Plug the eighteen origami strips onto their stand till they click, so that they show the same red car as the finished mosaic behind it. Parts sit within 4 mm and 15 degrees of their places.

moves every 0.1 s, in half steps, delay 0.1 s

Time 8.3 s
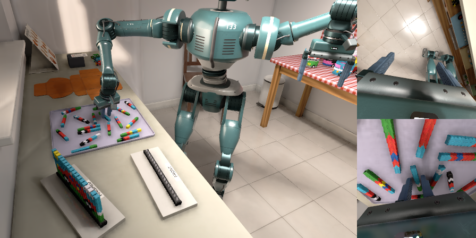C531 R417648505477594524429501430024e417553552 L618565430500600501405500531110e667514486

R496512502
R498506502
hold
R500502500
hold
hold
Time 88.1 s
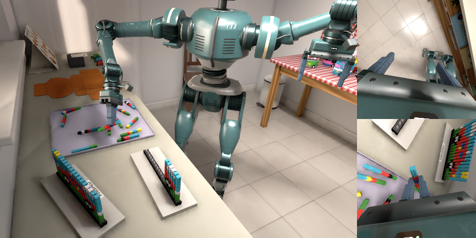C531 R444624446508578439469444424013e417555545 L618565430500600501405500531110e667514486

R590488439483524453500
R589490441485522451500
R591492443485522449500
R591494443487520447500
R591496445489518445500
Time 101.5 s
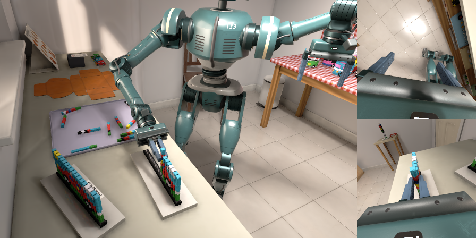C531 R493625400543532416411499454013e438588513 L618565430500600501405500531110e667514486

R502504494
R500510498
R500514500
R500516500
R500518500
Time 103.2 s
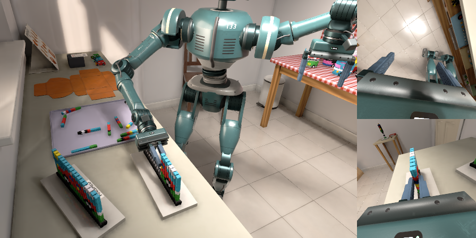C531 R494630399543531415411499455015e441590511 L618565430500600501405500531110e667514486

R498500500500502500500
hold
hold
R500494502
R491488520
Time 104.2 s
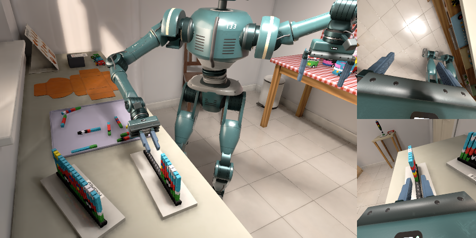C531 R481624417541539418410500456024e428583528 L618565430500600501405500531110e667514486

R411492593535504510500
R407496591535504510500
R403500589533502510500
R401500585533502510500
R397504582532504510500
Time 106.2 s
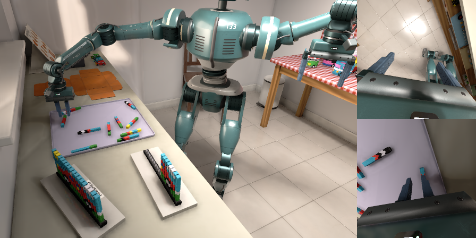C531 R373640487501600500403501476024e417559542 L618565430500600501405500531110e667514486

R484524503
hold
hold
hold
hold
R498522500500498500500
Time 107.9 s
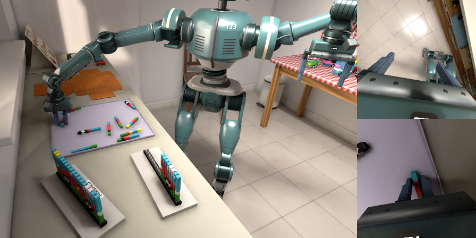C531 R371651487500600500403500475020e419565536 L618565430500600501405500531110e667514486

hold
R504488498498498500500
R510464493496498498495
R521446481486498493500
R540440466469496484500
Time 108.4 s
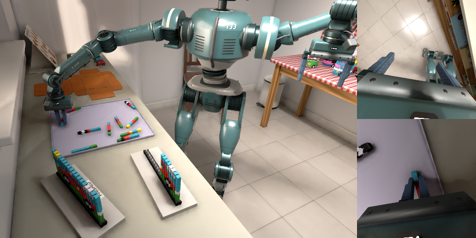C531 R372647486501600498403500474013e418561540 L618565430500600501405500531110e667514486

R556442457455492477500
R569446450447492475500
R581452442443492475500
R590456439445492475500
R596462439447494477500
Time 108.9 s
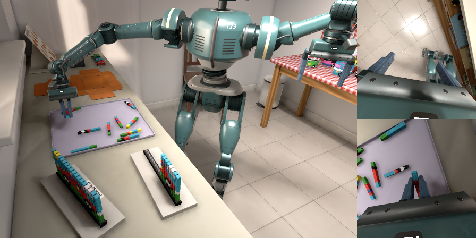C531 R387634475519591463406506467013e417557554 L618565430500600501405500531110e667514486

R598466439449494479500
R601470442451494481500
R606472440453494481500
R609476442453496481500
R609478444455498483500
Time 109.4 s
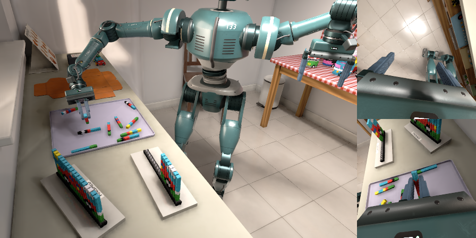C531 R416624458538557427409507458013e418558561 L618565430500600501405500531110e667514486

R609480446455498483500
R613482446455498483500e507550478
R613486446455498483500e514568473
R613486446457498486500
R617490448463500488500
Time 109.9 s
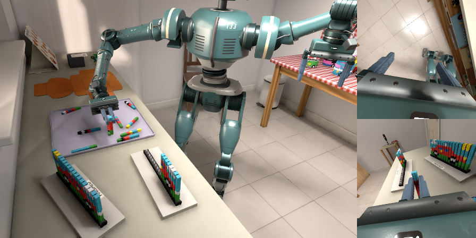C531 R443620445545522413411503455013e420569557 L618565430500600500405500531110e667513486

R621490447472500492500
R625494445484500495500
R627496443e556592461
R621502445e566588458
R607508446500500500500e567574452
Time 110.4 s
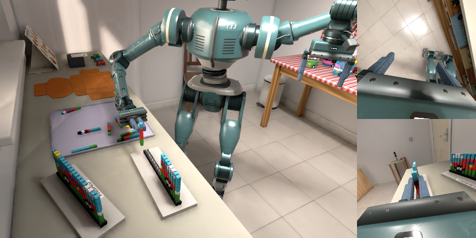C531 R479618430546500411411500454013e435598546 L618565430500600501405500531110e667514486

R583510451e557554453
R556512459e542536458
R530510472
hold
R502502498
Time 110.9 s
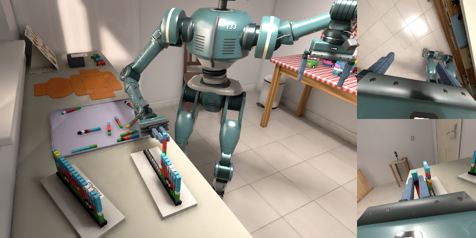C531 R495620419546499411411500454013e444607537 L618565430500600501405500531110e667514486

hold
hold
R500500500
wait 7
R491502473
R483504447
R483504437498500500500
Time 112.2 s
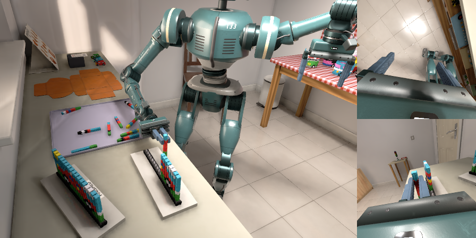C531 R494621416546499411411500454013e445605532 L618565430500600500405500531110e667514486

R489504443
R495504454
R498502464
R501504478
R503502486
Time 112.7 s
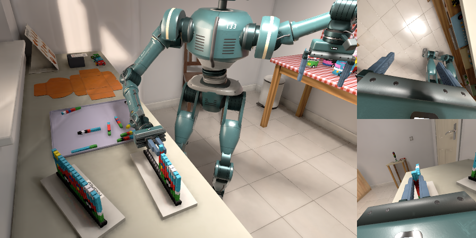C531 R492622404546499411411500454013e447604523 L618565430500600501405500531110e667514486

R502504494
R502508498
R500514500
R500516500
R500518500
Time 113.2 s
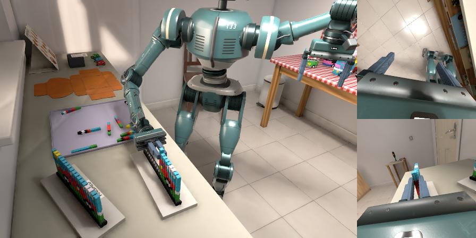C531 R492624402546499411411500454013e449605521 L618565430500600501405500531110e667514486

R500518500
R500512500
hold
hold
R500506500500500500511
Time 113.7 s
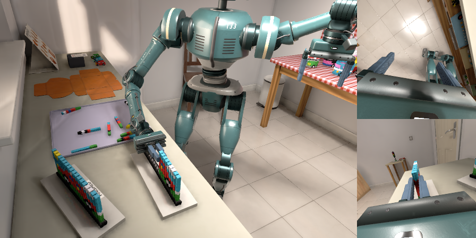C531 R492626402546498411411499454013e450605520 L618565430500600500405500531110e667514486

hold
R500502500
R500494500
hold
R496496504
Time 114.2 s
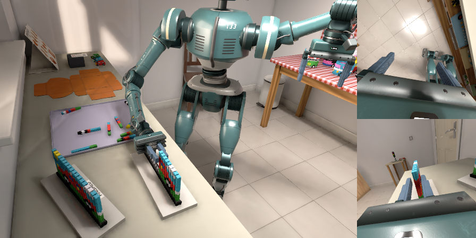C531 R493626402546498411411499454024e450606521 L618565430500600501405500531110e667514486

R485496519
R470494542
R448494565506498498500
R429494580516498497500
R417494585530496494500e404416567
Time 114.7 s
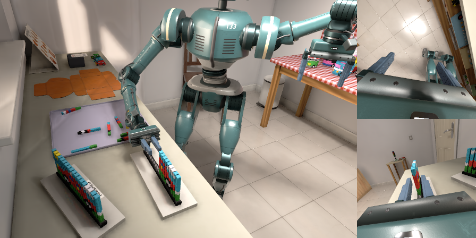C531 R484625412546501411411501454024e444604529 L618565430500600501405500531110e667514486

R417496584541496490500e403386553
R411496581547498489500
R411500581549500489500
R409500581549502491500
R407502581547504491500
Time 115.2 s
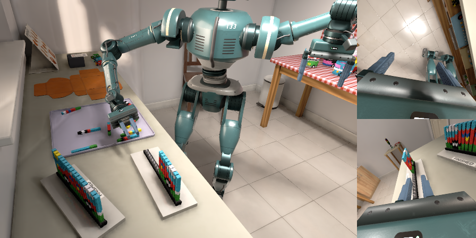C531 R462624434548530418413526458024e422576543 L618565430500600501405500531110e667514486

R405502581546506493500
R405504581546508493500
R405506581544508494500
R403508581544510496500
R401508581544512496500
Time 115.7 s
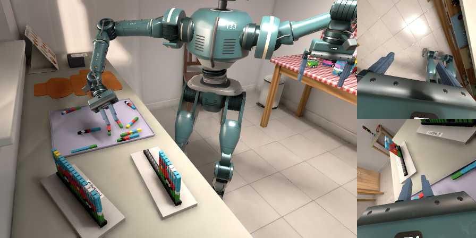C531 R435625457545560434413546481024e417552557 L618565430500600501405500531110e667514486

R403508579544512498500
R401510581544514498500
R403510579544516500500
R403512579544518502500
R406512577542518504500
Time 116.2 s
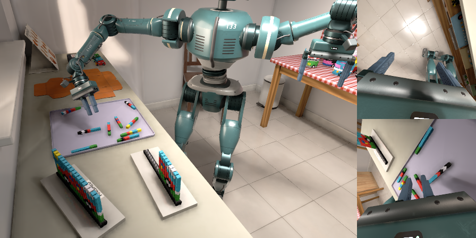C531 R409628478538582456413547513024e418550563 L618565430500600501405500531110e667514486

R406514575542520504500
R408514573544522506500
R410518573545524511500
R412520571545524513500
R414524569545526515500
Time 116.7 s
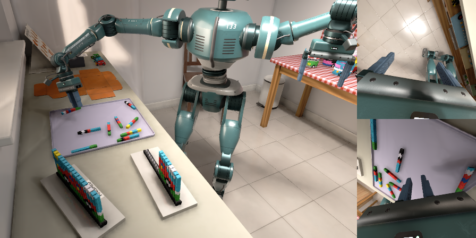C531 R385632498525596485417530546024e417550559 L618565430500600501405500531110e667514486

R418528568545528517500
R426534562541526518500
R437538555533520516500
R456540540519512511500
R475536525
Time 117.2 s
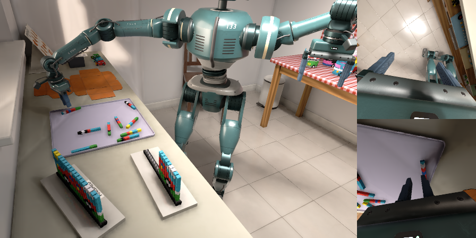C531 R367640514513598512426501568024e417554546 L618565430500600501405500531110e667514486

R487524511502500502500
hold
hold
R502500500
hold
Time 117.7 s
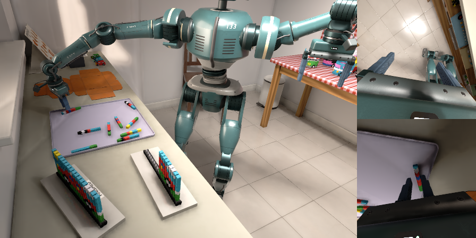C531 R366643515512598513426500568024e417556544 L618565430500600501405500531110e667514486

R500500500
hold
hold
R502518506500502500500
R503534510
R503536510500502500500
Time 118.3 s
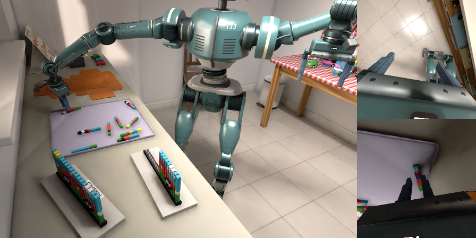C531 R366646516512598513427500568024e417558543 L618565430500600501405500531110e667514486

R502522504
R502512502
R500508500
hold
hold
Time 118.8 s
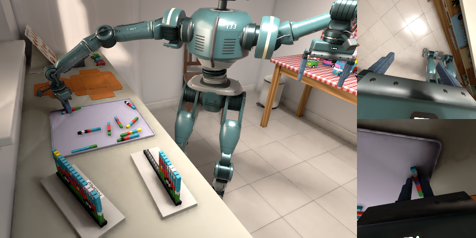C531 R367650517512598513427500569024e418560542 L618565430500600501405500531110e667514486

hold
R500500500500500500485
hold
hold
hold
R502496498
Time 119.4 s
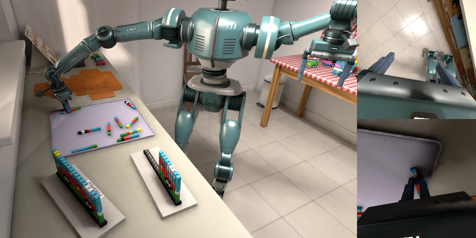C531 R367651517512599512427500569014e418560542 L618565430500600501405500531110e667514486

R510476495
R523456487498498498495
R546442471490492493500
R569440452481484489500
R583446441469478486500
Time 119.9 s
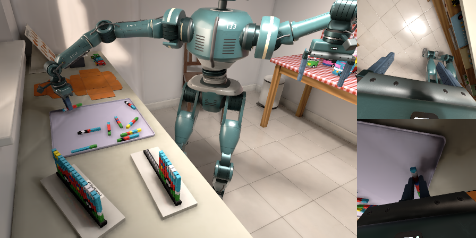C531 R373641512514599508425505565013e417552553 L618565430500600501405500531110e667514486

R590456437461472486500
R596462433457470486500
R598466431457472488500
R600472427459474490500
R602474428458476492500
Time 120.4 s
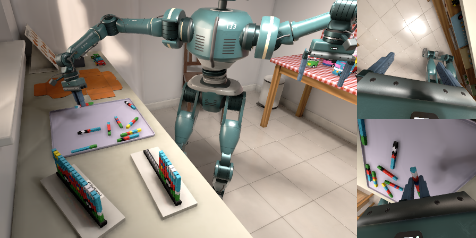C531 R398630495526594479414532539013e419550568 L618565430500600501405500531110e667514486

R604476426458476494500
R604478426458478496500
R606482424460478498500
R604484424460480500500
R607486422460482502500
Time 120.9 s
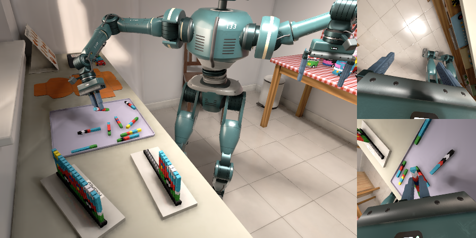C531 R425625476537581454410544506013e419550568 L618565430500600501405500531110e667514486

R604486424458482502500
R604488424458484504500
R602492424458486506500e489508443
R598494423458486508500e492512435
R594494425457488510500
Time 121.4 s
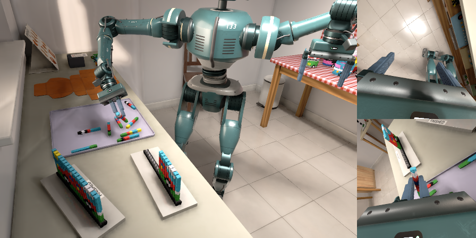C531 R453621456543560433410538476013e417553556 L618565430500600501405500531110e667514486

R588498435460490508500
R579498440462492508500
R573500440461494510500
R576500436459494510500
R578504434457496512500
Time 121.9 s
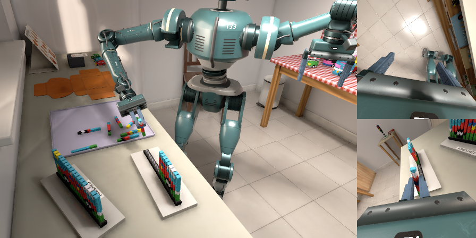C531 R475621439546537419411518458013e421574545 L618565430500600501405500531110e667514486

R576508432461498510500
R572510430469500508500
R557512439484500505500
R541512454
R517508475
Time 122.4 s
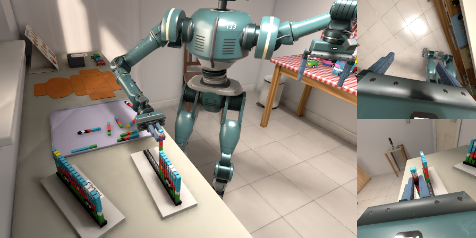C531 R492623422545517412411500455013e434596534 L618565430500600501405500531110e667514486

R507504490500500500500
hold
hold
hold
R489502477498500500500
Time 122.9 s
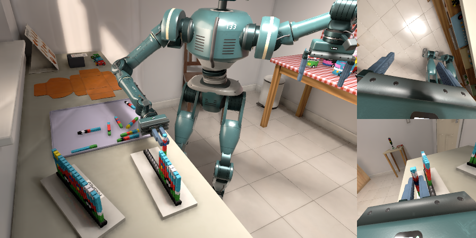C531 R494623420545518412411500455013e435596533 L618565430500600501405500531110e667514486

R482504457
R483506449498500500500
R487504453496500500500
R490504461
R496504472
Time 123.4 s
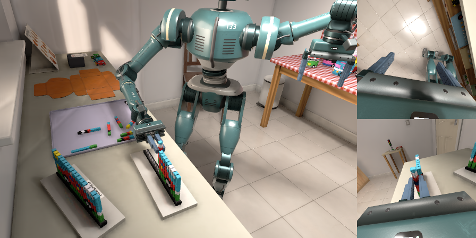C531 R490625409545515412411500454013e443602527 L618565430500600501405500531110e667514486

R501500480
R503502488
R502506496
R500508498
R500512500
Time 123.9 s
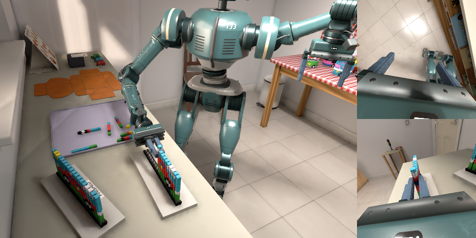C531 R491626406545515412411499454013e444603525 L618565430500600501405500531110e667514486

R500516500
R500518500
R500518500
R500512500
hold
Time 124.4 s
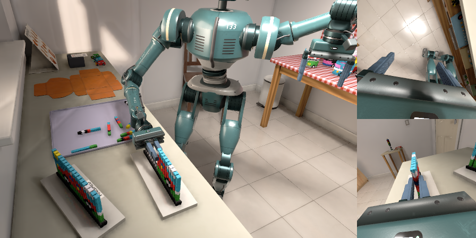C531 R490629406545514412411499455013e448607526 L618565430500600500405500531110e667514486

hold
R502508500500500500511
hold
R500498498
R498494500
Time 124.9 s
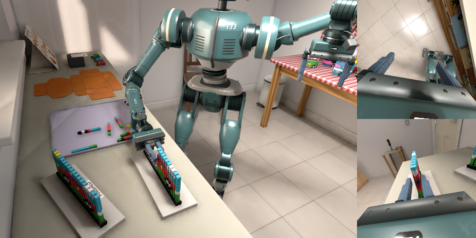C531 R491630406545514412411499454024e449607526 L618565430500600501405500531110e667514486

R498494502
R496496504
R487492519
R474488541
R454486562509502490500
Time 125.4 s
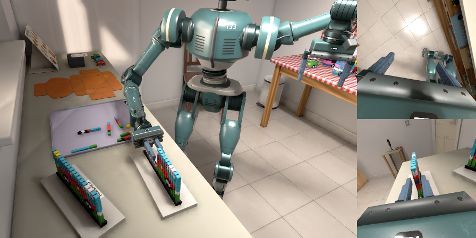C531 R489628408545515412411499455024e447606527 L618565430500600501405500531110e667514486

R440486573519504479500
R438490573530508466500
R444494565538512458500
R449496559543514454500
R449496557545516452500
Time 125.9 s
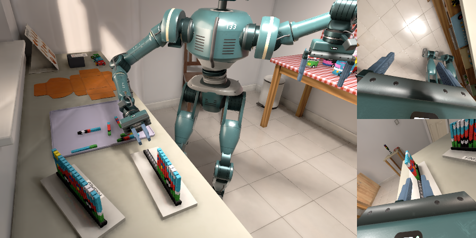C531 R473625428543526414413537467024e428589544 L618565430500600501405500531110e667514486

R451498559545518452500
R449498559543520454500
R448500561541522456500
R450502561541524456500
R452504563542524458500
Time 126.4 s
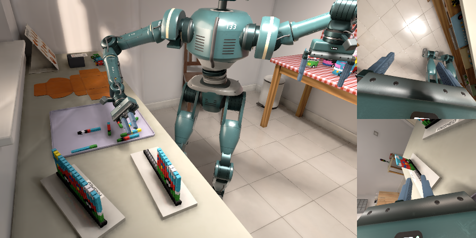C531 R459625444541541419435576505024e419569554 L618565430500600501405500531110e667514486

R452504563540526458500
R452506567540530458500
R454508568540532460500
R458508566540532460500
R460510566540534460500
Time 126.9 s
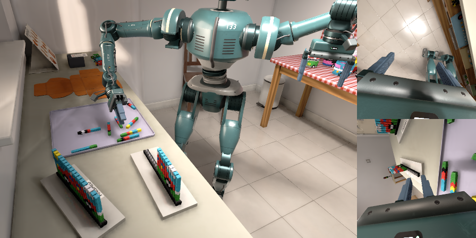C531 R448626459538554425468584544024e418557562 L618565430500600501405500531110e667514486

R462512568540536462500
R462512568540540462500
R464514566540542464500
R468516564540542464500
R472516563538544466500
